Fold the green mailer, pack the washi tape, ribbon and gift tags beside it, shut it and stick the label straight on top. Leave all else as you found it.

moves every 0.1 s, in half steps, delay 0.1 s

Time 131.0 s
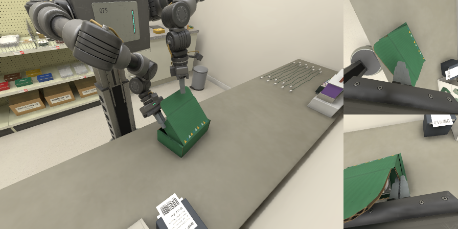C541 R501626370552573456433502425010e456535355 L520596396516598487506486401000e541495446

R500500500
R496496504502500500503
R488488508502500502500
R478476510508504502510e506464502
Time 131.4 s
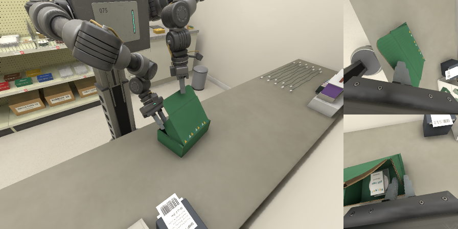C541 R501626370552573456433502425017e455535354 L520596396516598487506486401000e541495446

R464464508518508498500e482454480
R452466499532514496511e437454443
R452484477550522493500e369480394
R462502460564530489510e321514376
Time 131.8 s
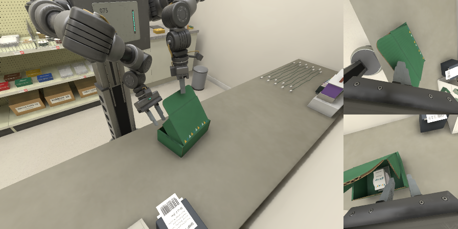C541 R494620372550578463429512430038e451527350 L520596396516598487506485401000e541495446

R477510456568534489500
R494514462568538493508
R508514476564548503500
R516518488558554513507
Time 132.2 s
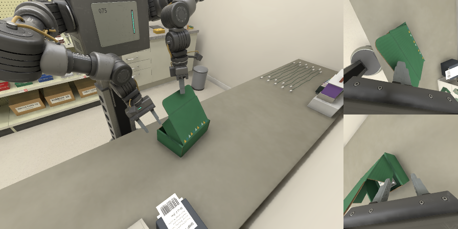C541 R489621364549586489418542462056e419531330 L519596396516598487506486401000e541495446

R522520494554556519500
R526522494554558521508
R528522494554556521500
R530522496554556521508
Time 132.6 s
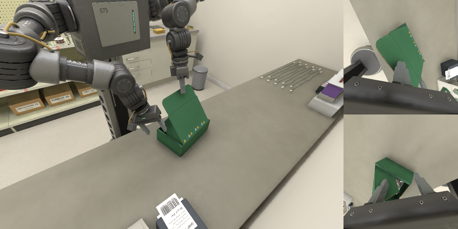C541 R493625362537592508408536515071e417535330 L520596396516598487506485401000e541495446

R532520498554556521500e522536512
R534524502550552517500e520538512
R532536510534536512500
R524548512520520508500 L498504502
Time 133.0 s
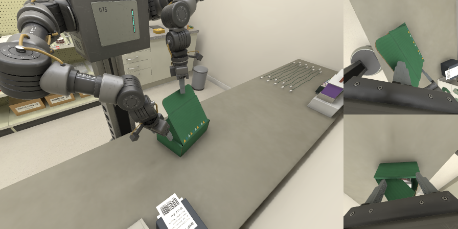C541 R500630361531590530420508559079e421543332 L520596396516598487506486401000e541495446

R512540508 L494512506502502502500
R502530500 L484526514504504504500
R496522498 L466548522506502508500
R496526498 L450566525510500510500
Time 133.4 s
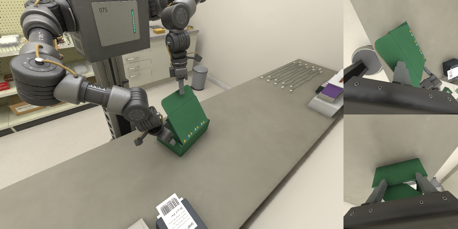C541 R503636363531588536425500566079e425549334 L518598397515598488505487401000e541497445

L442576523512500512500
R496526498496500502500 L440582519512500514500
L442584511510500514500e486566468
L446584507508500512500
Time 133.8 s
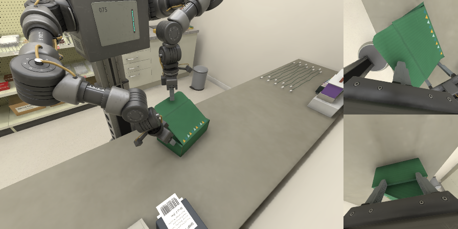C541 R503636363532587537425500566079e424550334 L507613403507600495506495400000e540509439

L458584505506500508500
L472582504504500506500
L484566504
L494542502502500502500
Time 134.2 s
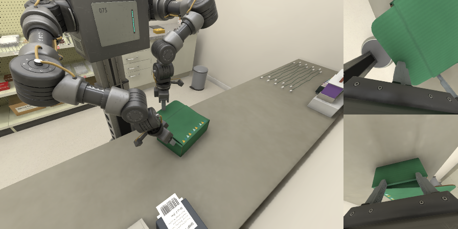C541 R503636363532587537425500566079e424550334 L497630405501600500506500400000e537524433

L500520500
hold
L502502498
hold
hold
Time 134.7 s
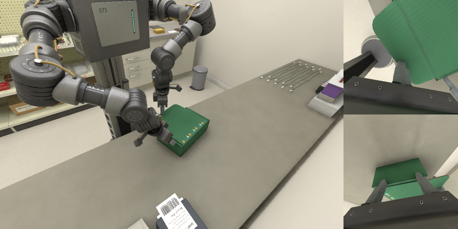C541 R503636363532587537425500566079e424550334 L496635405501600500506500400000e536529432

L498522502
L490552510
L488570510e488554492
L496570504e490558496
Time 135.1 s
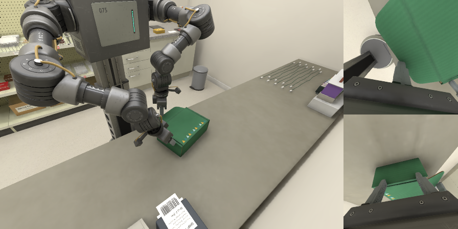C541 R503636363532587537425500566079e424550334 L495641407501600500506500400000e535532432

L512538488e506546508
L532494474500498500500
L546460461
L551442453
